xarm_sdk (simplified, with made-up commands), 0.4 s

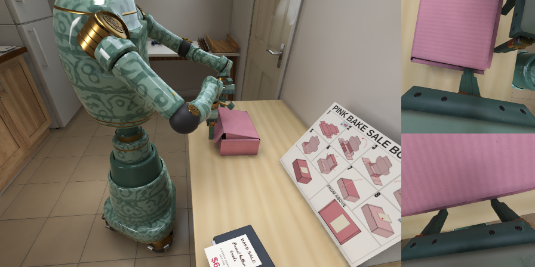R 387 -90 53, 0 0 -100, -5 -100 0, 100. L 465 39 90, -2 -38 -92, -100 8 -1, 0. Base. Camera 257 -899 603, 9 82 -57, 100 -10 1
right.set_servo_cartesian([386.9, -89.7, 52.9, -179.9, -0.1, -2.8])
right.set_gripper_position(772)
left.set_servo_cartesian([464.8, 38.6, 90.2, -179.5, -22.6, -94.5])
left.set_gripper_position(0)
base.move(0.0, 0.0, 0.0)

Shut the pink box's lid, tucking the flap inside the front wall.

right.set_servo_cartesian([402.3, -90.6, 91.7, -179.6, -0.4, -2.9])
right.set_gripper_position(773)
left.set_servo_cartesian([463.7, 39.2, 81.8, -180.0, -21.9, -94.4])
base.move(0.0, 0.1, 0.0)
